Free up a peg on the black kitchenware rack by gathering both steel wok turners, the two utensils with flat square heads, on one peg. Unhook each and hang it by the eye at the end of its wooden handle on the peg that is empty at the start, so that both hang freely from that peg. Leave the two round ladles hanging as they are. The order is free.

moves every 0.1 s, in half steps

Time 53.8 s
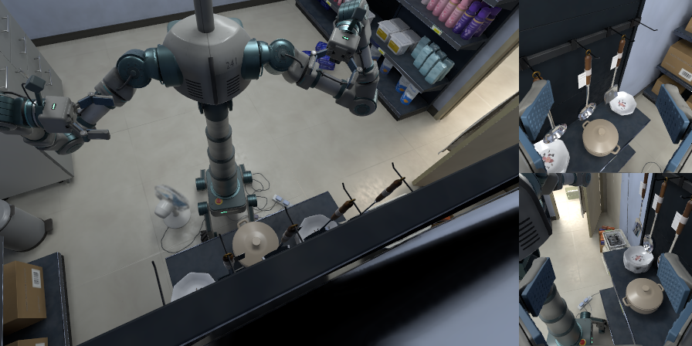C560 R414628358596522517518499402096e344686383 L547611383466523409406492533096e602669426

R501498503500500500464 L501498503
R504498500500502500500
R513500493501506503500
R526504484503514504500 L498496504
R538508474502520505500
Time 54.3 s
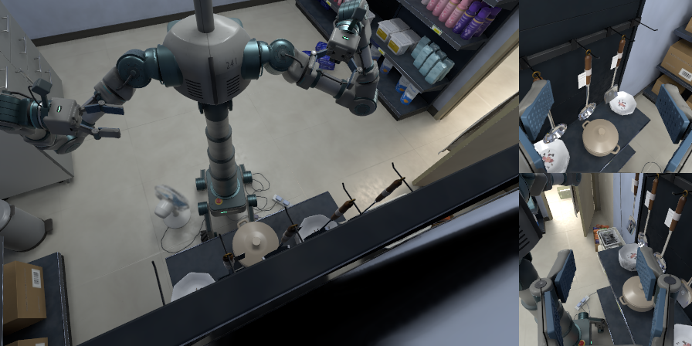C560 R418629355597524511511501401060e343685383 L547611383466523409406492533096e602669426

R548510466504526506500
R559510458505532507500
R566512452504536509500
R566514452504538509500 L501498503
R566514452504538509500e490450479
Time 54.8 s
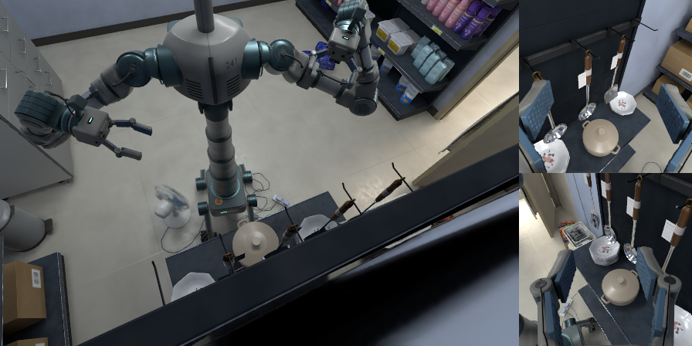C560 R435634342593532483481505402060e339675381 L547611383466523409406492533096e602669427

R566514452504536509500e505454462
R564514452504536509500e524464447
R563514453504538509500e544476435
R565514454504538509500
R566514452504536509500
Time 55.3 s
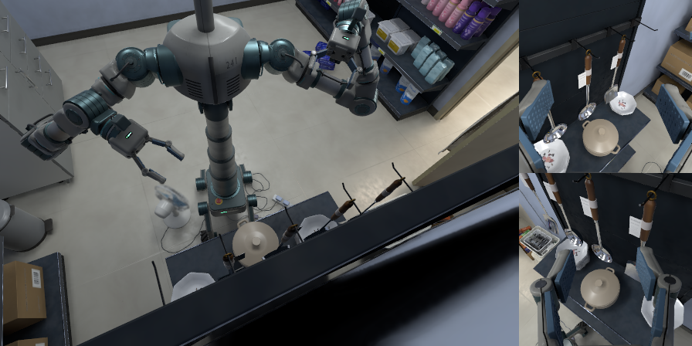C560 R453638328580542456450506414060e348667366 L547611383466523409406492533096e602669426

R566514452504536509500
R565512454504538509500
R558510460504538509500
R546510465504536511500
R541512462504534511500
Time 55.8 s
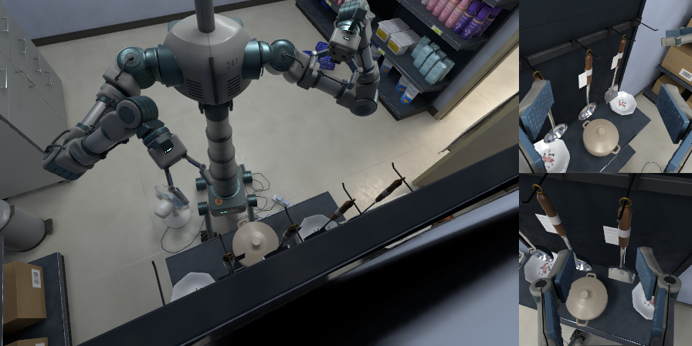C560 R469642316557550436424504435060e372663347 L547611383466523409406492533096e602669426

R543514454503532508500
R542518447504530506500
R535520444504528506500
R523516453502522505500
R512510470502516505500
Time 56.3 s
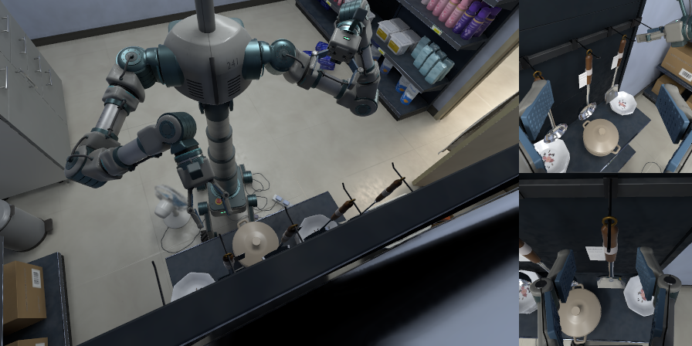C560 R479648302538556426411500455060e390659341 L548612383466523409406492533096e602669427

R503504486501510503500
hold
hold
hold
hold
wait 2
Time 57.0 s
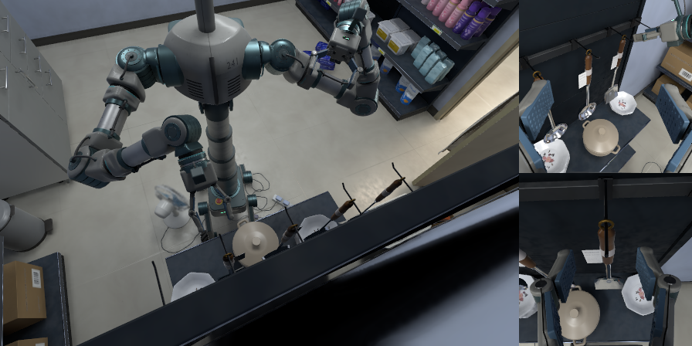C560 R480648301535556425409500458060e392659340 L547611383466523409406492533096e602669427

R496494504
hold
hold
hold
R501506494
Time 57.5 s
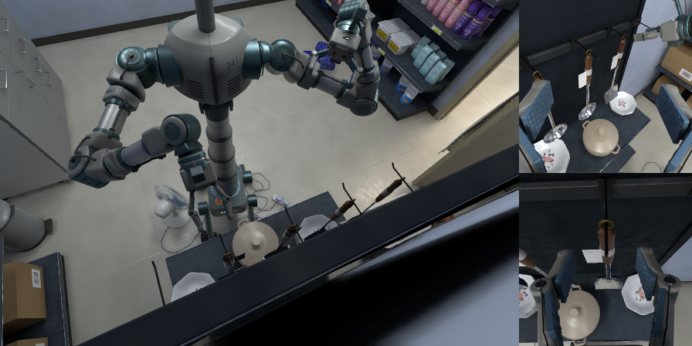C560 R480648301535556425409500458060e392659340 L547611384466523409406492533096e602669427

R504518484
R508532475
R512542468
R514548462
R515548461
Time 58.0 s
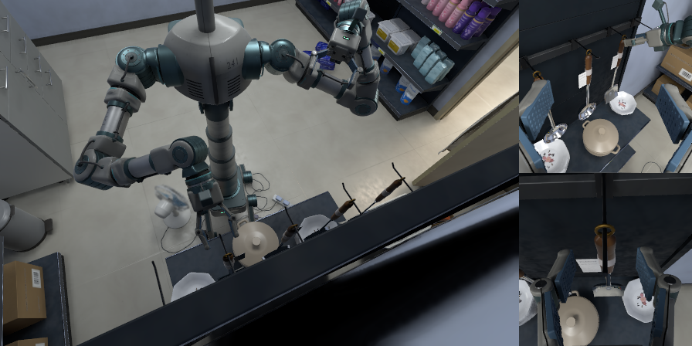C560 R483657294535556425409500458060e394664341 L547611383466523409406492533096e602669427

R514542462
R513534464
R511524470
R508512479499500497500
R502504492
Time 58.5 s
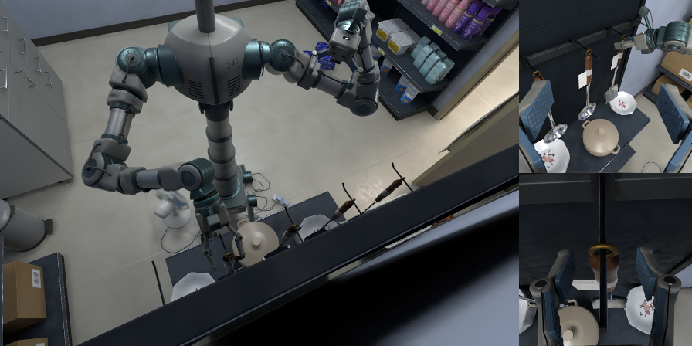C560 R488667284535556425409500458060e397668341 L547611383466523409406492533096e602669427

R498498499
hold
R496496503
R496496503500500500460
R496498503500500500460
R496498503500500500460
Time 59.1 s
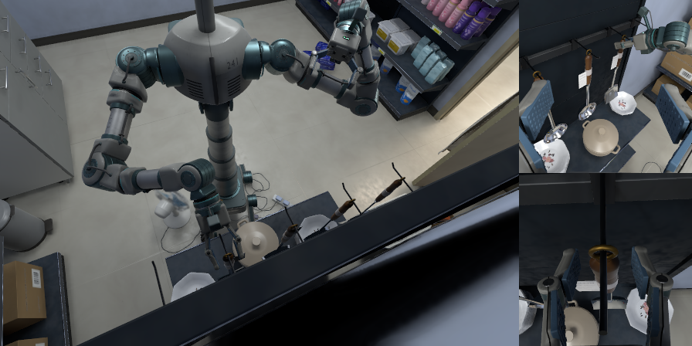C560 R488667284535556425409500458043e397668341 L547611383466523409406492533096e602669427

R496496503500500500460
R496496503500500500473
hold
hold
R492492512
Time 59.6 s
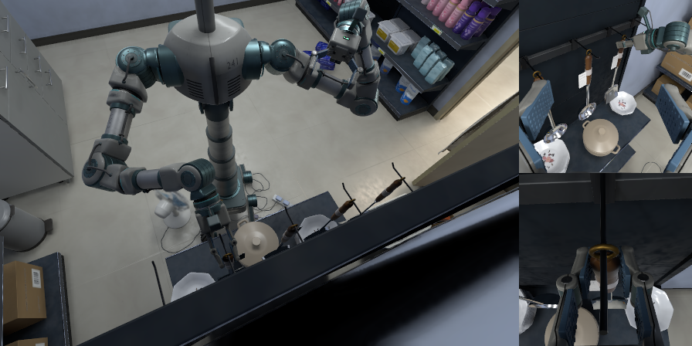C560 R488667284535556425409500458026e397668341 L547611383466523409406492533096e602669427

R487488522
R483488534498500499500
R480490539
R480490539
R481486538
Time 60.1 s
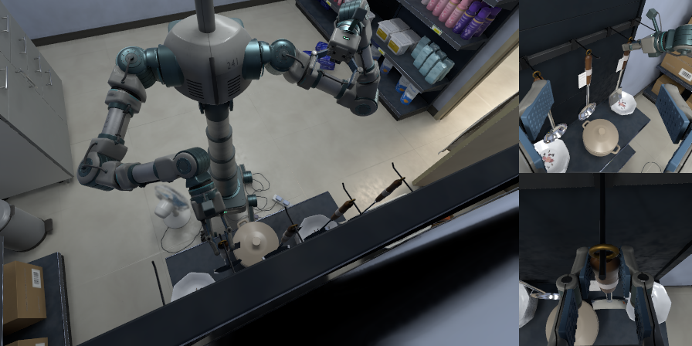C560 R484665292535556425409500458026e392668342 L547611384466523409406492533096e602669427

R482480536
R481474538
R473466549
R463458556
R440462539
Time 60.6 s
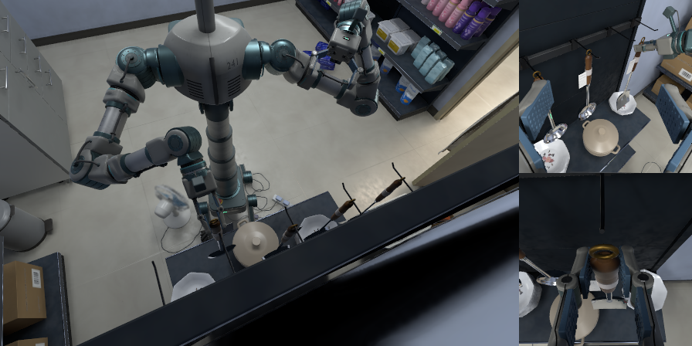C560 R477658304535556425409500458026e388666342 L548611383466523409406492533096e602669426

R420472514
R404486486
R399494465
R401500457
R409500455e424492540
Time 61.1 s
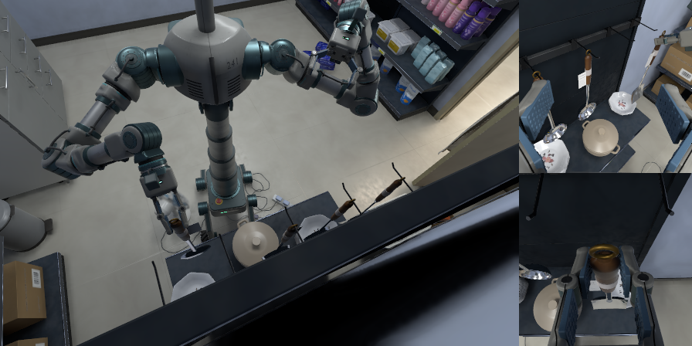C560 R454655299536556425410500457026e366666351 L547611383466523409406492533096e602669426

R428504451e449494531
R452506452
R475506461
R489504472
R495502487
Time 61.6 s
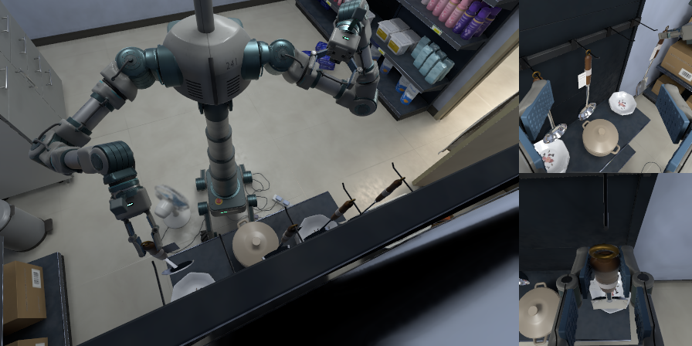C560 R442658287535556425409500458026e359665356 L547611383466523409406492533096e602669427

hold
hold
hold
hold
hold
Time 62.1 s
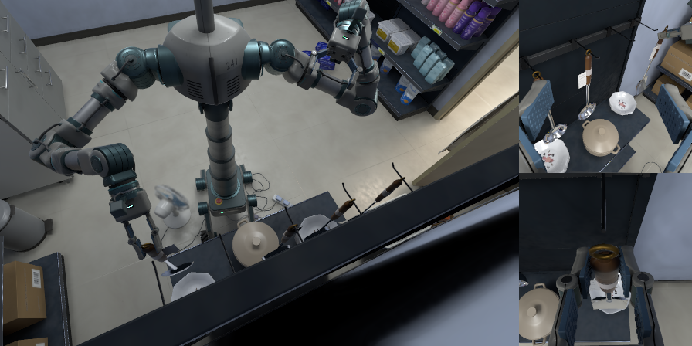C560 R442658287535556425409500458026e359665356 L547611383466523409406492533096e602669427

R504502493
R508508484
R511512479
R512514477
R511514479
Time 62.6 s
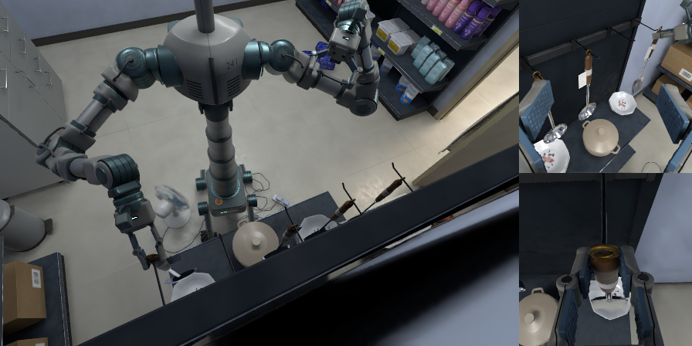C560 R445662281535556425409500458026e362667354 L547611383466523409406492533096e602669427

R508512484
R506510483
R507508481
R511506474
R513500469
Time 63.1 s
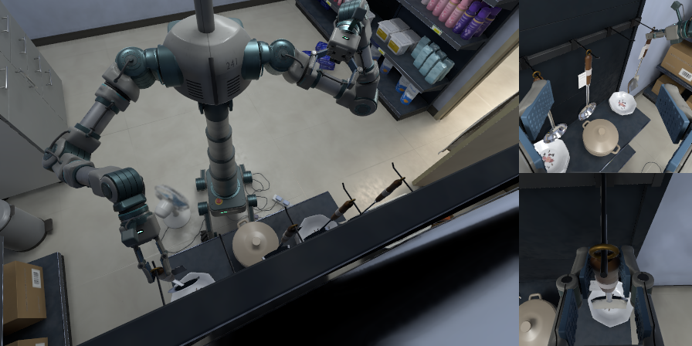C560 R448665275535556425409500458026e366669352 L547611384466523409406492533096e602669427

R515498465
R515498465
R512500470
R507502481
R503502495
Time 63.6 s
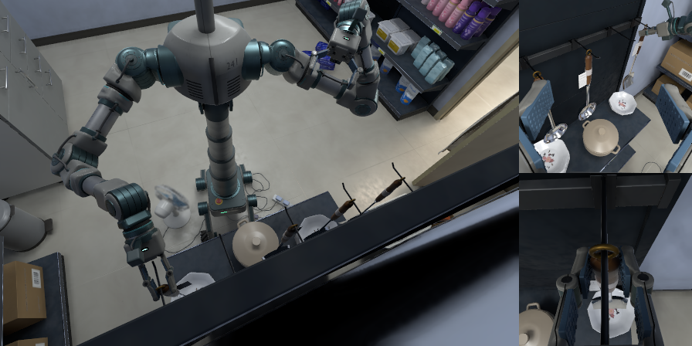C560 R452667266535556425409500458026e373669348 L547611383466523409406492533096e602669427

R497498501
hold
R496496503
R496496503500502500534
hold
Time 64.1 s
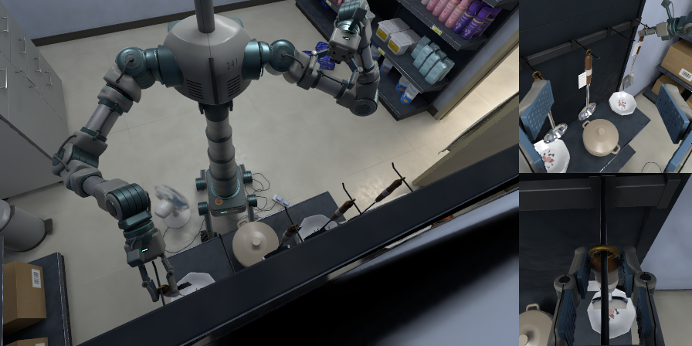C560 R452667265534556425409500458036e373669348 L547611383466523409406492533096e602669427

R498498504
hold
hold
hold
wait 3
R492488512 L510500498501498498464
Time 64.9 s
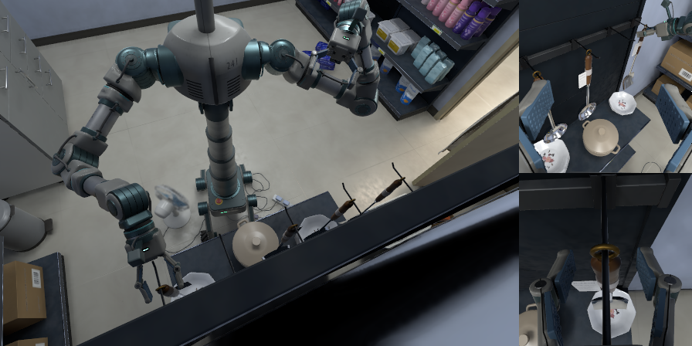C560 R452667266534556425409500458060e373669348 L547611383466523409406492533096e602669427

R486480524 L526504493503494499500
R478468540 L541518489505488498500
R473458554 L555536485510484498500e495540533
R470448565500498500500 L567556482513480495500e493552559
R464444573 L577568480514476494500e487556563
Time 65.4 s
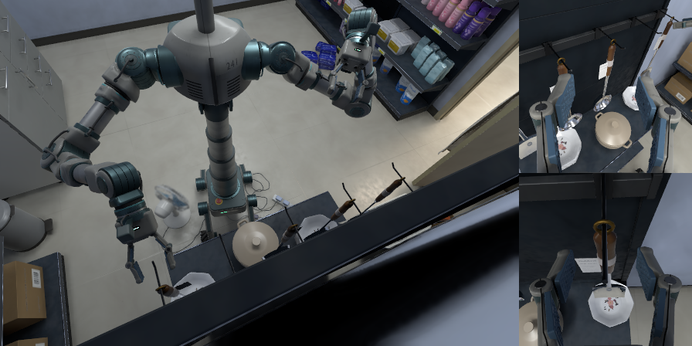C560 R447658277535555424409500458060e366666351 L561619379476530408403492522060e600678433

R447452570 L582570478514472494500e484552555
R428468560 L584566475516472495500e487540554
R410492542 L585562473516472495500e489528553
R397512527 L583560472516472495500e490524542
R390524519503500499500 L576556469515474492500
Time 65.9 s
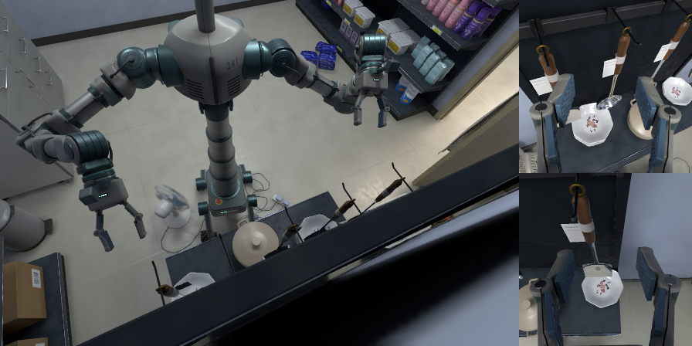C560 R427653291535556424409499458060e347662365 L584637372500543410400495497060e596689446

R390524519e420470594 L566550461514474494500
R391524517e425456601 L554540455512478495500
R395522517 L542532452509484496500
R409518517 L529522461504490496500
R424514514 L518512473502492496500
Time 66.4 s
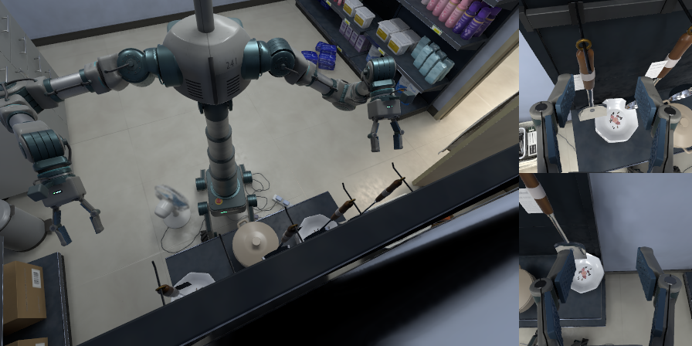C560 R399660295535556425409500458060e327650392 L598648360516551415402500481060e596688448

R445510511502500501500 L509504487501496498500
R465506507
R482502505
hold
hold
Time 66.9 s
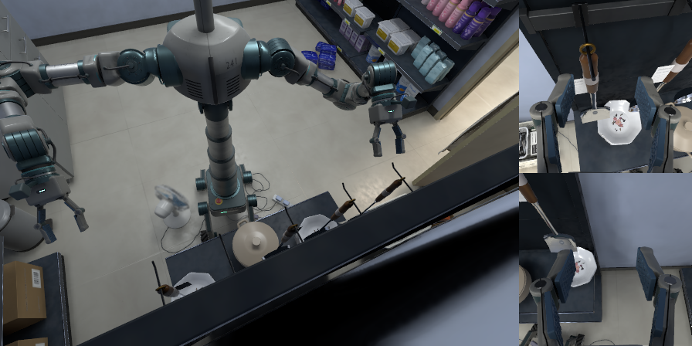C560 R390662296535557426409500458060e325643400 L599649358518551416402500480060e597687448

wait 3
R503498504 L500494504
hold
L500496504
hold
hold
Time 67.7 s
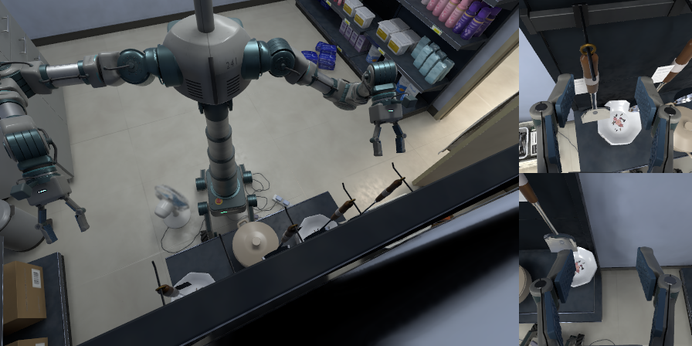C560 R391662296535557426409500458060e325643400 L599649358518551416402500480060e597687448

L503504495
L509516487
L517528475
R501496503 L521536466
L524542461
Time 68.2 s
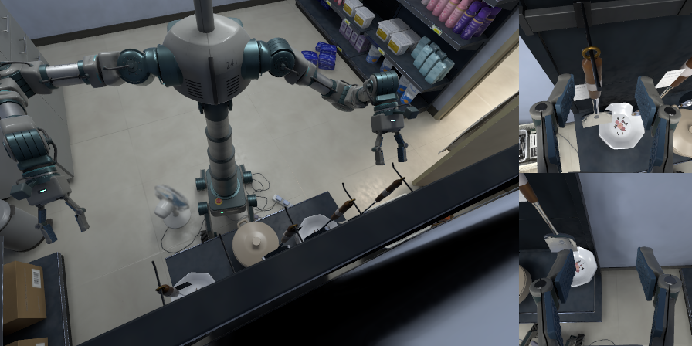C560 R391662296535557426409500458060e325643400 L603654352518551416402500480060e596689447

L524544461
L521538461500500500500
L519530462
L514520471
L510514480
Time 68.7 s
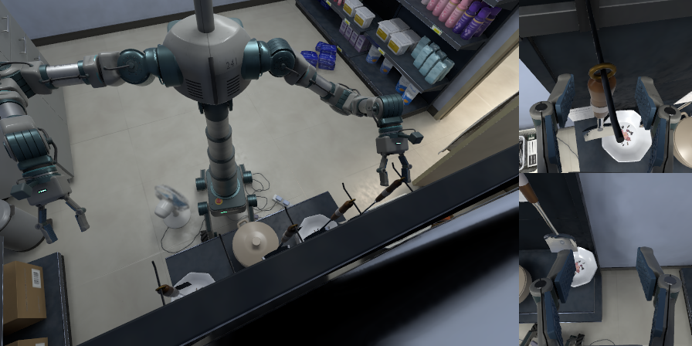C560 R391662296535557426409500458060e325643400 L609664341518552416402500479060e595691445

L504504491
L500498500
hold
hold
L499498502500500500460
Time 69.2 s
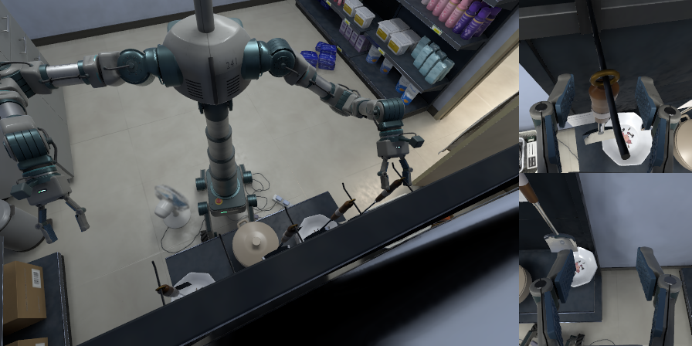C560 R391662296535557426409500458060e325643400 L610665340518551416402500479060e594691444

L499498502500500500460
L501496503500500500460
L501496503500500500460
L498496504500500500474
hold
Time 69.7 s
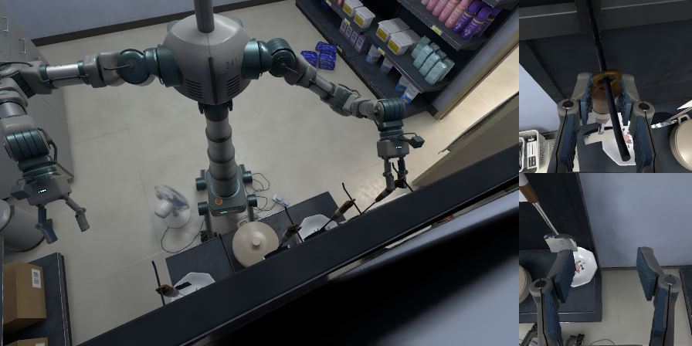C560 R391662296535557426409500458060e325643400 L610665340518552416402500479026e594691444

L500496504
L496492513
L489488526
L484488537
L483492543
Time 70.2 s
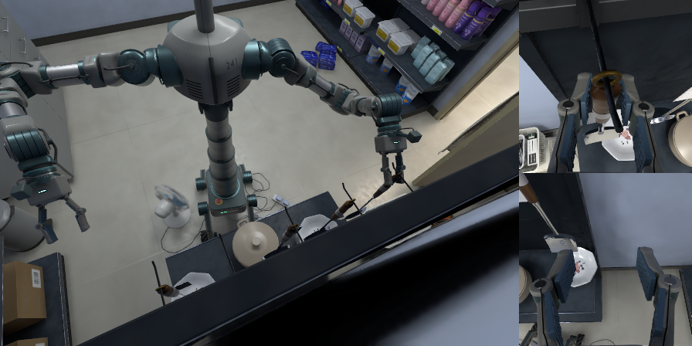C560 R391662296535557426409500458060e325643400 L608664343518552416402500479026e594692447

L484490541
L484484537
L481476538
L479468543
L472458553
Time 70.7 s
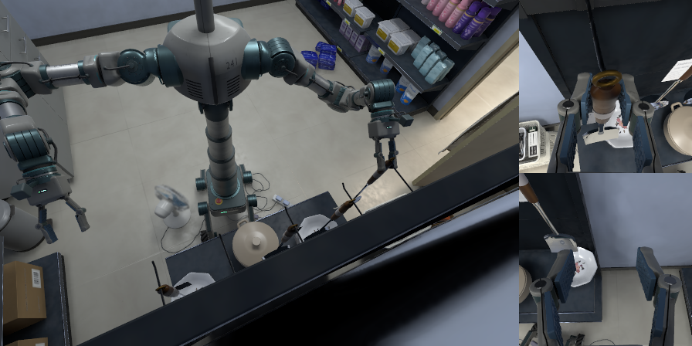C560 R391662296535557426409500458060e325643400 L603660355518552416402500480026e593693451

L458454557
L433464531
L411474496498500499500
L403472470
L408466461498502499500
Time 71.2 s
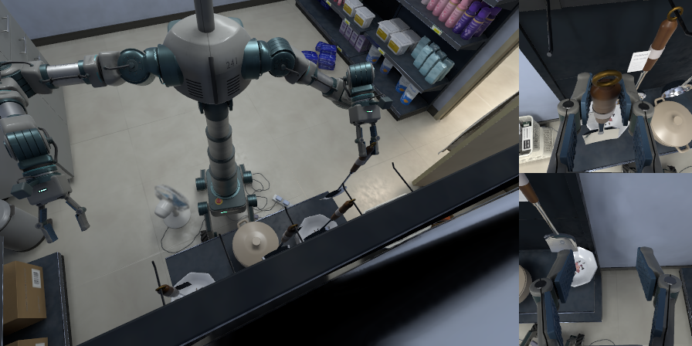C560 R391662296535557426409500458060e325643400 L586653360518552416402500479026e598685449

L426464470
L445464480e534404486
L456462485e528406489
L456464485e512440454
L444468477499502497500e493490403
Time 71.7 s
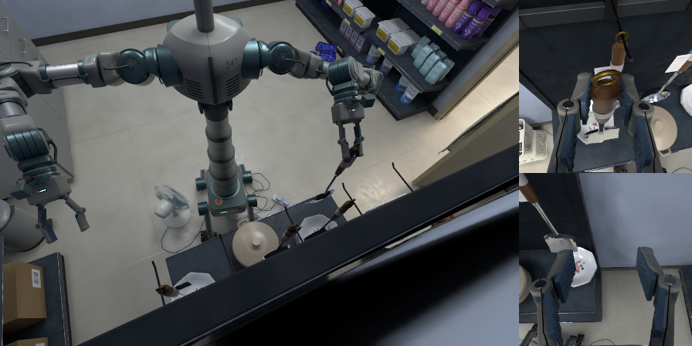C560 R391662296535557426409500458060e325643400 L568644352517552417402500480026e606662441

L429474467
L416482463497504501500e468500377
L403496461497504501500e469480395
L401512462498502499500e469470409
L405530466e470470425
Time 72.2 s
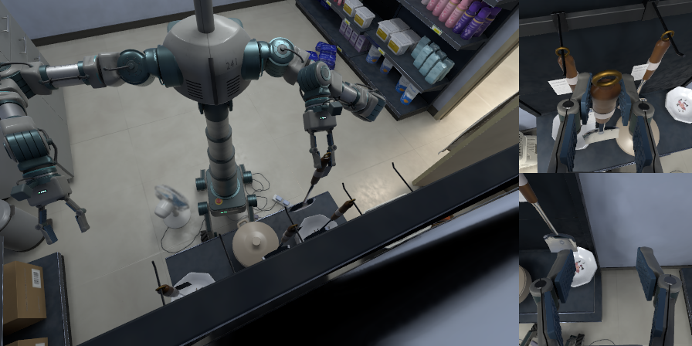C560 R391662296535557426409500458060e325643400 L546643341516552416402500481026e598659409

L411544467500502500500e465486431
L416546467e461484434
L413536464500502500500e456466431
L408516461e443444425
L403502461e435434423
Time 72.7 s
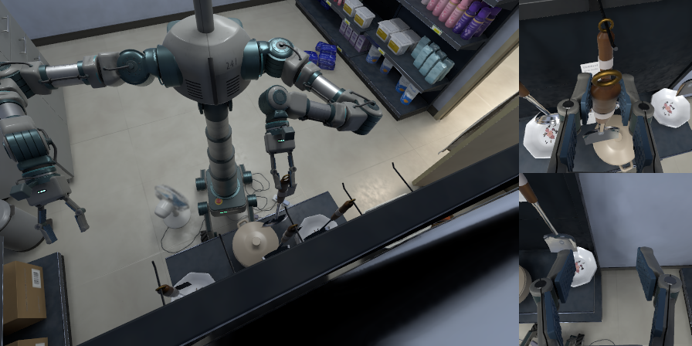C560 R391662296535557426409500458060e325643400 L521654329516551416402500482026e585650389

Re502504496 L402496460500504500500e429428431
L402498458e427428441
L402496458e418436446
L404494459500502500500e412442452
L402496458e408458456
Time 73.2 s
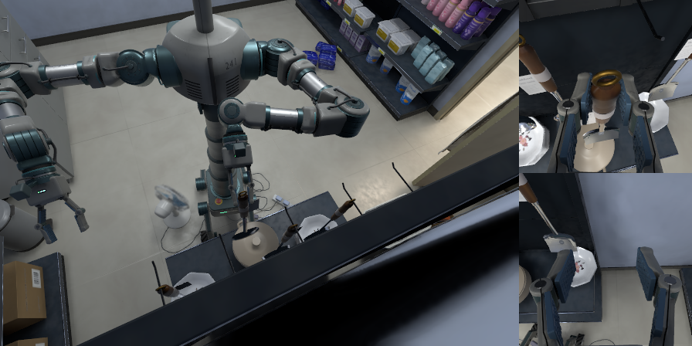C560 R391662296535557426409500458060e325643400 L493654317515552416401501483026e563632373

L402496458e404480459
L402496460499502502500e404496464
L402496460499504502500e403502470
L402498458499504502500e398502476
L402498458
